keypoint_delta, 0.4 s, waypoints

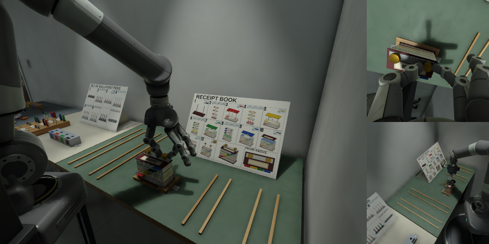R -78 324 565, 2 100 0, 95 -2 -32, 19, tips 0 -22 175, 30 97 175, 0 20 177, -30 94 177. Base. Camera 449, -1 35 94, 100 3 0

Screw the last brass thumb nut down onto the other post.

R501500501524500507473500489t500508497i500497501m500488496r500501500 B500500500
